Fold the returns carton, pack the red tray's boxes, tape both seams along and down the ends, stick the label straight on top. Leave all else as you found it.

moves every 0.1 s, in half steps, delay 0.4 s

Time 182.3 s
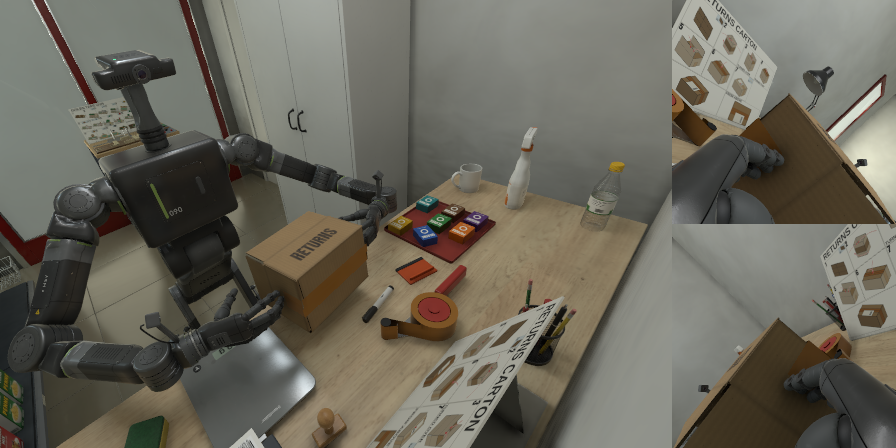C534 R436629375534503594594496466096t515488623i521604625m504610624r488607621l472603603e320634354 L489629430407502462462505593096t515513623i521395624m504391625r487393622l472396602e470632527

R506492515531506532500m501501501 L489494493532496530500m500502501
R506490515529506532500 L491492493532496530500m501503502
R508490515529506532500 L493490493532496530500m501504502
R510490511529506532500 L491492491532496530500m500504502
R512490511529506532500m500501501e518432469 L493492491532496530500m500504501
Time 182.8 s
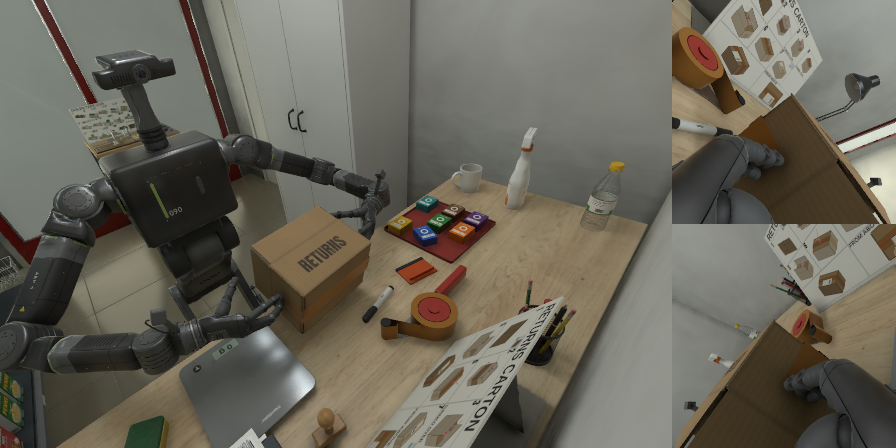C534 R437628377544490589587529461096t515488623i521604625m504608625r488607621l472603603e317626349 L488628430412490453457472586096t515512623i521395624m504387624r487393622l472396602e470626534

R514490510527506535500e524426470 L494492489534496530500m500504501
R514490510527506535500e529426474 L496492488534496528500
R514492510527504535500m501499501 L498494486534496528500m499502501
R515496508527504535500m501498501 L498496486534498528500
R517498506527504535500m501497501 L498498486536498527500
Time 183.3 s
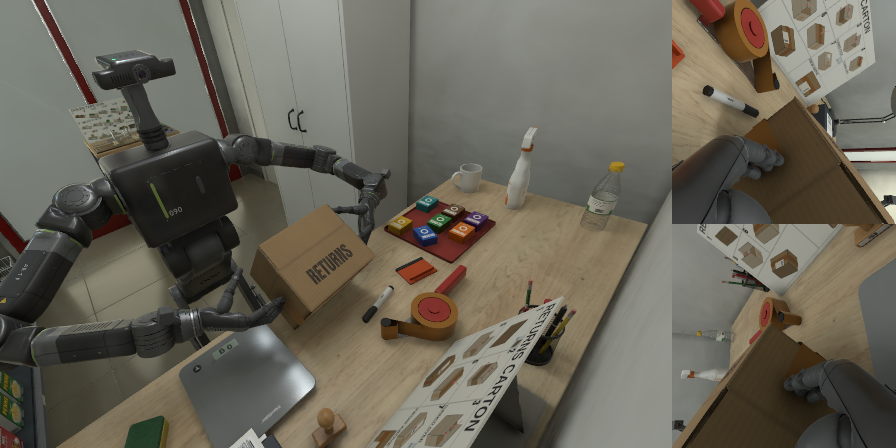C534 R440626377555485582572560464096t515488623i521604625m504608625r488607621l472603603e318610342 L489626429419485443462441571096t515512623i521395624m504392625r487393622l472396602e473615538

R517500506527504535500m501496501 L498502486536498527500
R517504506527502535500 L500506484536498527500
R519506503525502537500m501496501 L501506482536498527500
R519512503525502537500m501496501 L501512482536498527500
R519520503525504535500m500495501 L501522482536500525500
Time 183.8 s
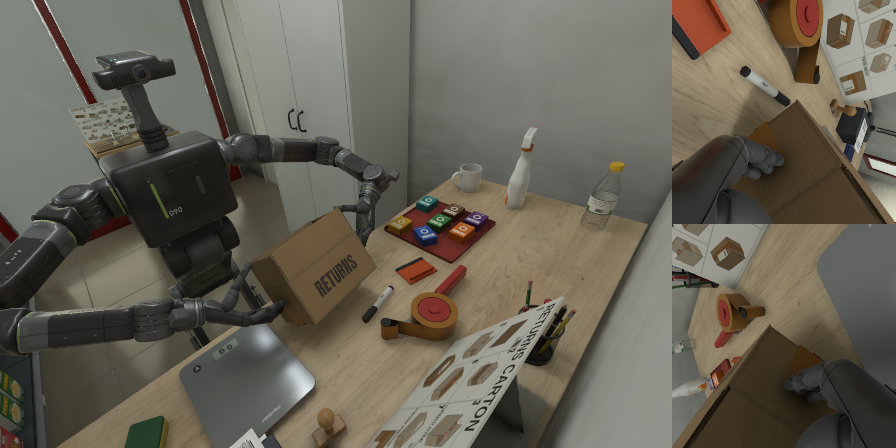C534 R443626377564487576548584475096t515488623i521604625m504609625r488607621l472603603e325594338 L491626426425487435474416547096t515512623i521395624m504394625r487393622l472396602e477609535

R518534501525502535500 L501534482536500525500
R518540501525502537500 L501540480536500525500
R516534502522500529500 L500536484529500522500
R509518505e521518503 L496520488m500503501
R503506508506500503500
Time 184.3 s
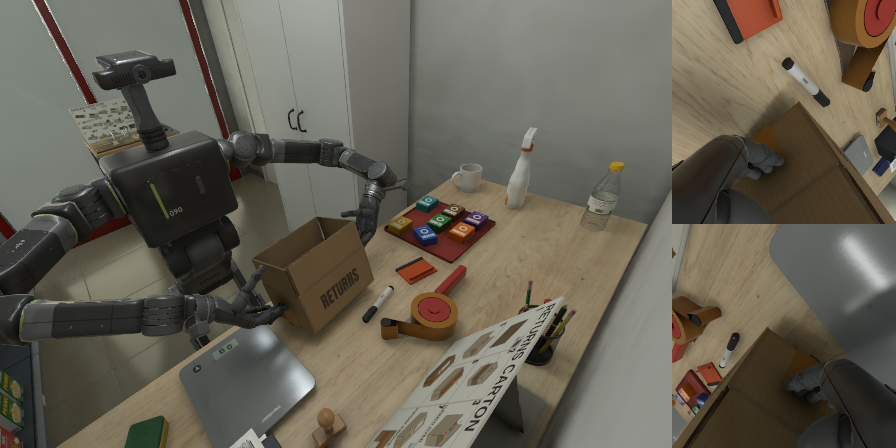C534 R447631376570493571518598491096t515488623i521604625m504607625r488607621l472603603e334588338 L494631423429494430491402518096t515512623i521395624m504393625r487393622l472396602e482611526

R501500510m500505501 Lm500496500
Rm500507500 Lm500494500
Rm500508500
Rm500509500 Lm499493500
Rm499510500 Lm499492500
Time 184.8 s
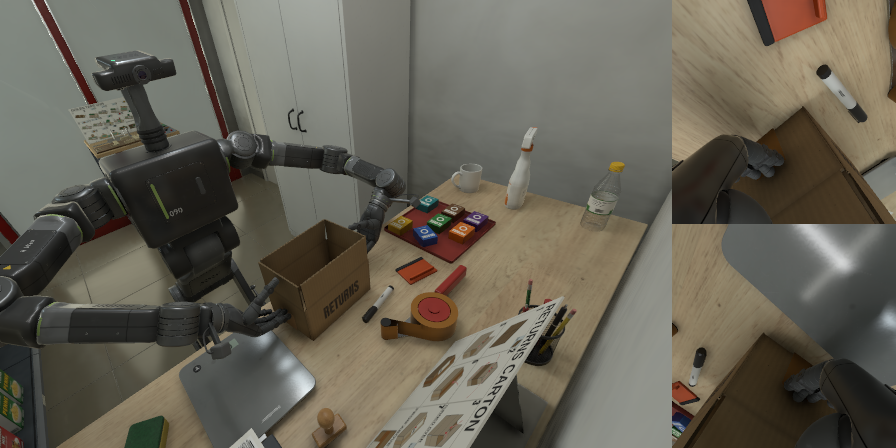C534 R449636375571498570501600501096t515488623i521604625m505599626r488607621l472603603e339589338 L495637421430498429501400501096t515512623i521395624m504399626r487393622l472396602e483613521

Rm499511500 Lm499491499
Rm499512499 Lm499491499
Lm499492499
Rm500508499
Rm500505499
R499500506 L494498499t500491502i500504501m500504500r500504500l500502502
R494498499m500503500 L501498504t500490502i500505501m500511500r500510500l500507504
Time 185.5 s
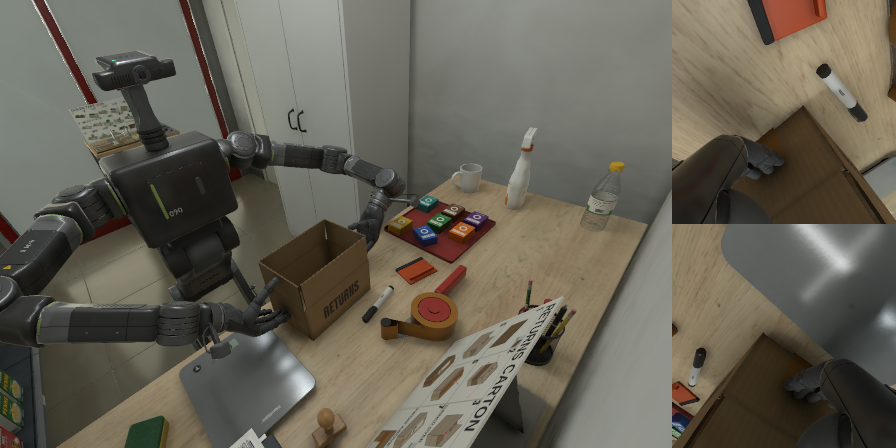C534 R449636375571498570501600501096t515488623i521604625m504607626r488607621l472603603e339589338 L495636421429498429501400501096t515512623i521395624m504393625r487393622l472396602e483613521

R484494490m500501500 L510494513i500505500m500512500r500510500
R472484476m500498500 L522482525i500500499m500506500r500504500l500503502
R463476469m500495500 L529470534499502496500m500503501r500502500l500501501
R461476465495500495500m500495500 L532458540504510483500m500502500
R466480470492500489500 L530452540506518473500
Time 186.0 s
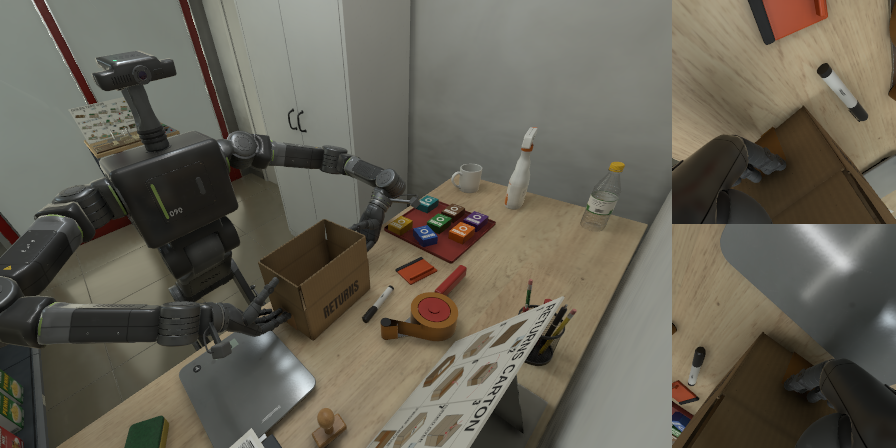C534 R449636375571498570502600502096t515488623i521604625m504613625r488607621l472603603e338590338 L496636422429497429502400502087t515504625i521403627m504401625r487402622l472402606e483613521

R470486472490500487500 L526452543507522465500
R470488470488500488500 L524456543507522463500t500497500i500494498m500501500
R470486470488500488500 L520460546507522463500t500501500i500492498m500500501
R468486472488500488500 L520464546507524465500t500500499i500496498m500499500
R470486472488500489500 L519468548507524465500t500501500
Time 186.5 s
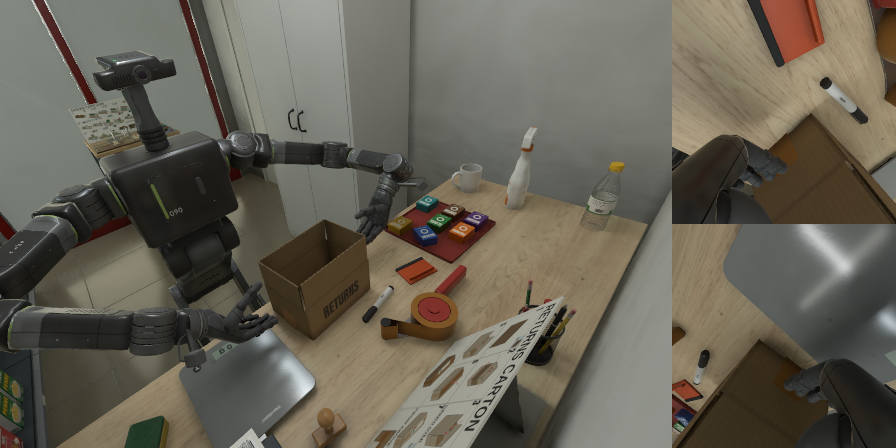C534 R441632368571496570507600498096t515488623i521604625m504607625r488607621l472603603e328589338 L503628431424510436488401500083t515503625i521405627m504404625r487403622l472405607e485607521

R470486470488500489500 L519470548507524465500i500503500e502468512
R470484472490500487500 L515474550507524465500i501500500
R468486472490500487500 L513478551507524465500i500503500m500501500
R468488472488500488500 L513482553509524464500
R470486472488500489500 L513484553507526465500i500502500
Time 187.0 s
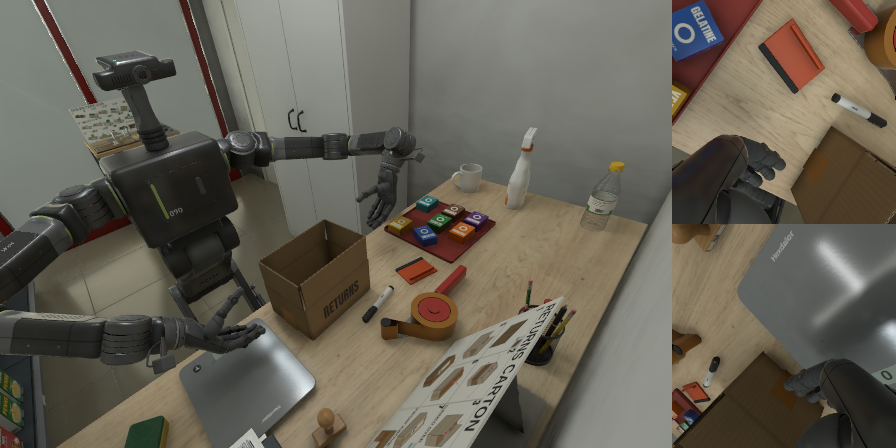C534 R435629360571497571516598488096t515488623i521604625m504607625r488607621l472603603e319589338 L508622443420537453459409499085t515502625i521401625m504403625r487404622l472405607e486600523

R470486472488500488500e467498507 L514488555507526465500
R470486472488498488500e469496506 L512492555507526465500
R470486470488500488500 L510494555507524465500
R470486470488500489500 L510496557507526465500
R470486472490500489500 L510496559505526465500
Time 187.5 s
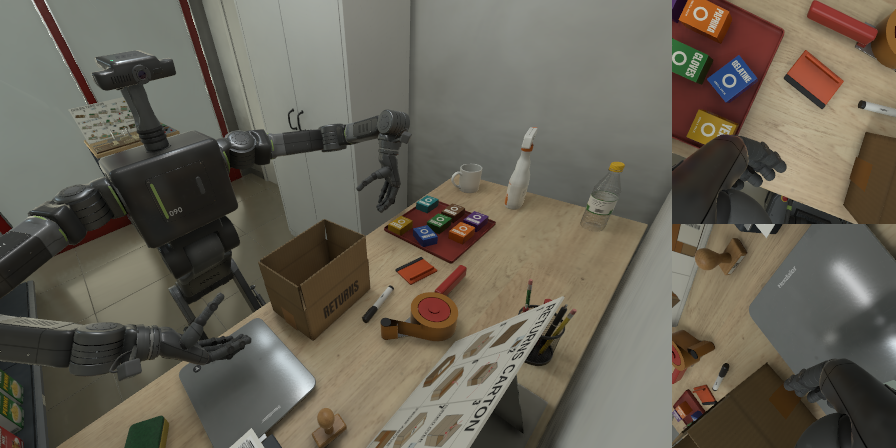C534 R428626354570497571526594479096t515488623i521604625m504607625r488607621l472603603e311590339 L513619456427562472435425505083t515502625i521404626m504404625r487404622l472404607e484594529

R470486472490500487500 L511498561505526465500
R470486472490500487500 L511502561505526467500
R470486470488500488500 L513504563505526465500
R470486470488500489500 L513504563504526467500
R470486470488500488500 L513504565503526465500
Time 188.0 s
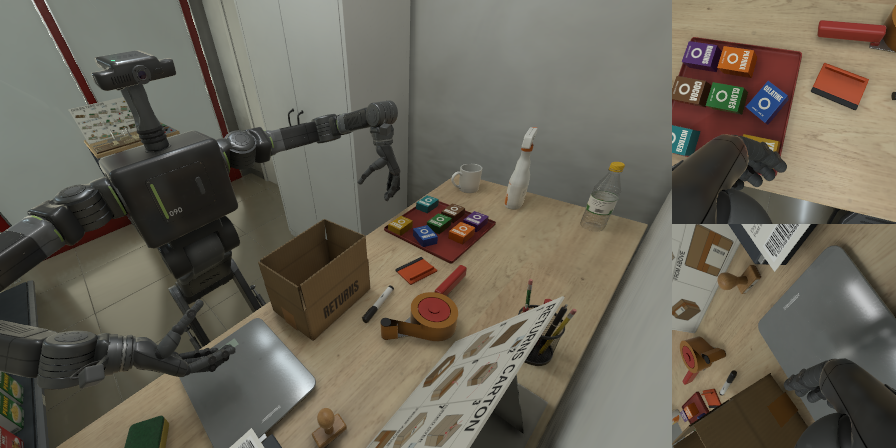C534 R421623347570496572534589471096t515488623i521604625m504607625r488607621l472603603e304590341 L516619470443582489418445517083t515502625i521404626m504404625r487404622l472404607e478588541

R470488470488500488500 L515506565503526465500
R470488470488500488500 L515506565503526465500
R472488470490500489500 L517508566501526465500
R474488473490500489500 L516506560502524469500
R484492484 L511504537501514480500
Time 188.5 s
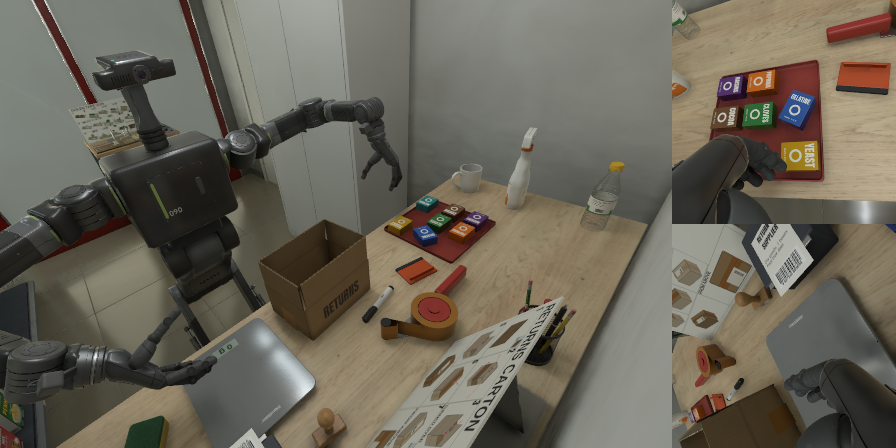C534 R414620340569496572543582462096t515488623i521604625m504607625r488607621l472603603e297592344 L521621486468595502412469535083t515502625i521404626m504404625r487404622l472404607e465575554

L506500513
hold
hold
R502500498
hold
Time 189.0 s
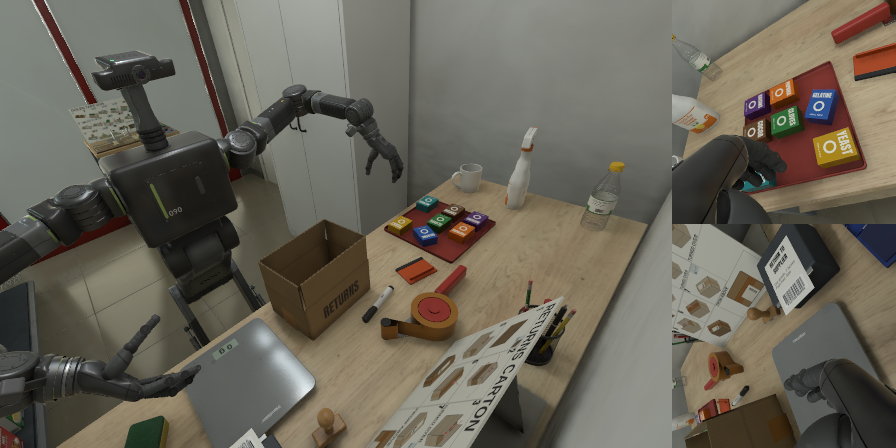C534 R409618336569496572548577457096t515488623i521604625m504607625r488607621l472603603e293592345 L525623498488599507413486548083t515502625i521404626m504404625r487404622l472404607e454567561

hold
L499500496
hold
hold
hold
hold
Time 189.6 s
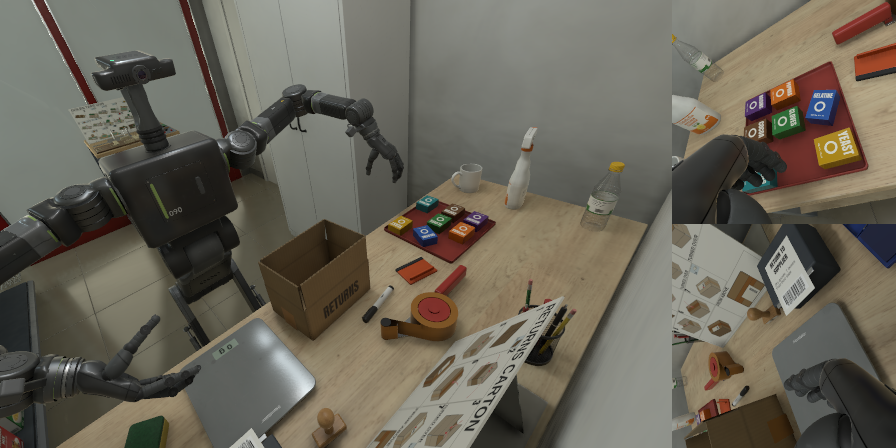C534 R409618335569496572548577458096t515488623i521604625m504607625r488607621l472603603e293592345 L525623497488599507413486548083t515502625i521404626m504404625r487404622l472404607e455567561

hold
B501502500
B507512500
B515526500
B522539499
B525544499
B524542499
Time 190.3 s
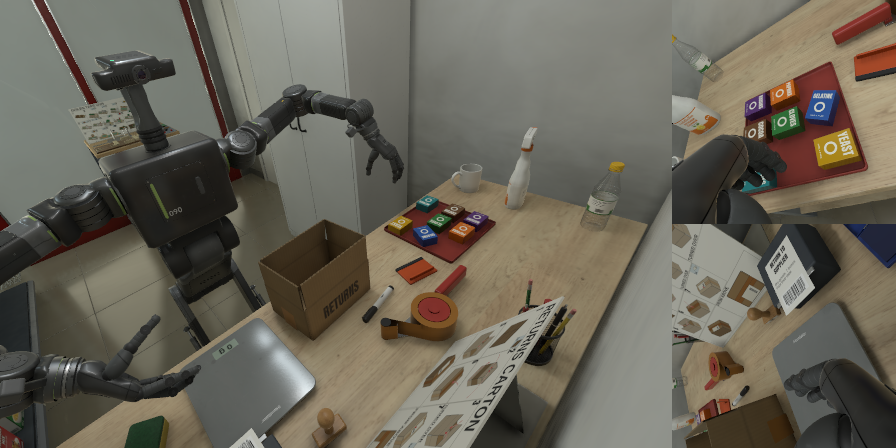C534 R410618336569496572549577458096t515488623i521604625m504607625r488607621l472603603e295592346 L525622497488599507413486548083t515502625i521404626m504404625r487404622l472404607e456567561

B519532500
B510517500
hold
hold
hold
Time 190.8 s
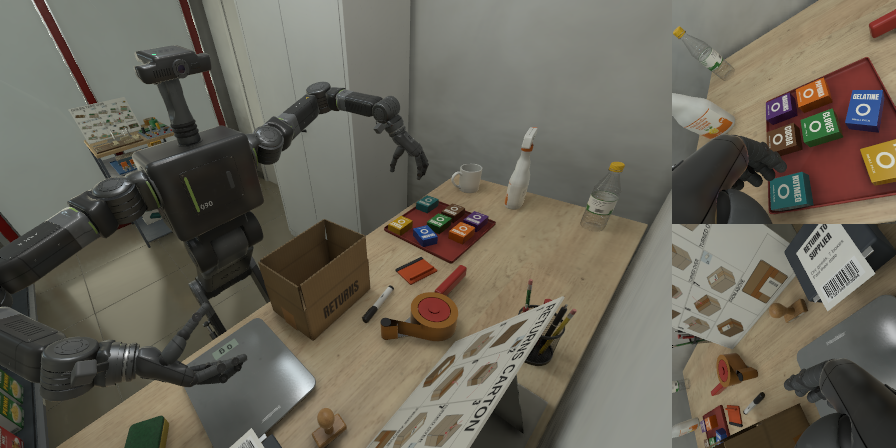C534 R435618341569497572547577457096t515488623i521604625m504607625r488607621l472603603e317592351 L551625502487599507413485548083t515502625i521404626m504404625r487404622l472404607e479567566

hold
hold
hold
hold
hold
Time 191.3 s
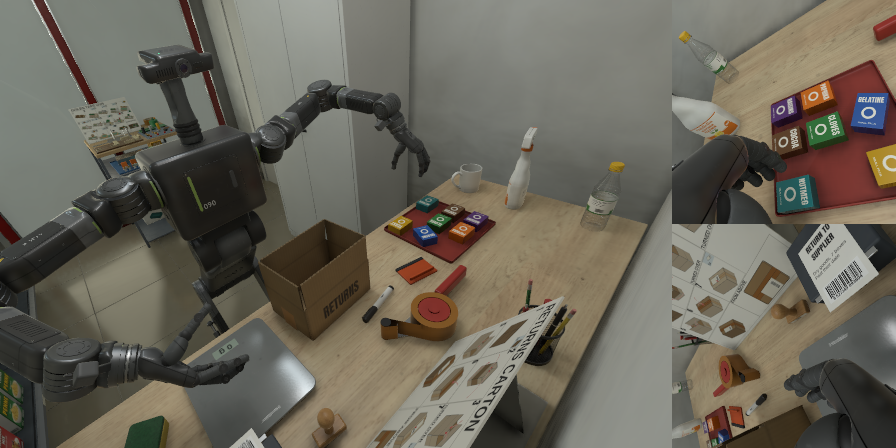C534 R433618340569496572548577458096t515488623i521604625m504607625r488607621l472603603e318592351 L549622502488599507413486548083t515502625i521404626m504404625r487404622l472404607e479567566

hold
hold
hold
hold
hold
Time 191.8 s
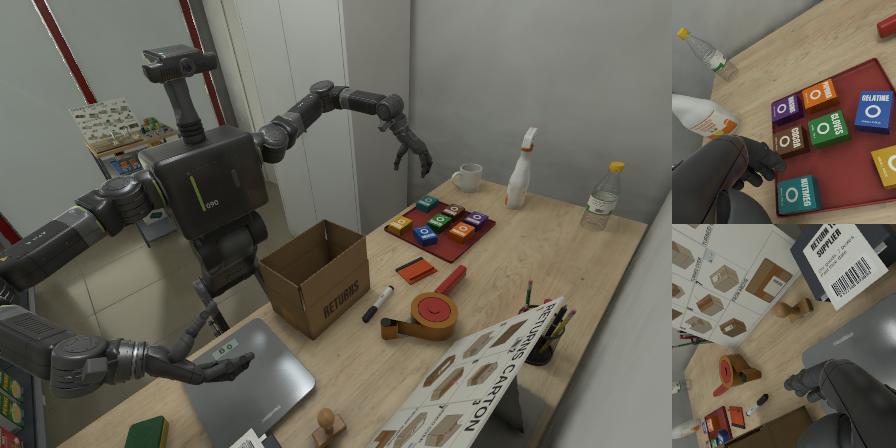C534 R434618341569496572548577458096t515488623i521604625m504607625r488607621l472603603e318592351 L550623502488599507413486548083t515502625i521404626m504404625r487404622l472404607e480567566

hold
hold
hold
hold
hold
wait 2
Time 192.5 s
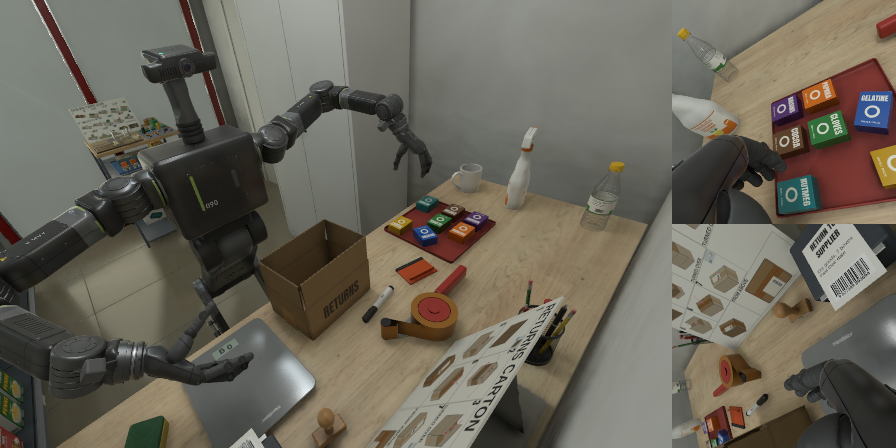C534 R434618341569496572548577458096t515488623i521604625m504607625r488607621l472603603e318592351 L550623502488599507413486548083t515502625i521404626m504404625r487404622l472404607e480567566

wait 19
L502510467500516500500t500501500m500499500
L503522437498530498500
L504528415498542498500
L507524416497542496500
L505520417497542496500
L503522417495540497500
L503524417496542499500
L505528417496542499500
L505536417498542498500
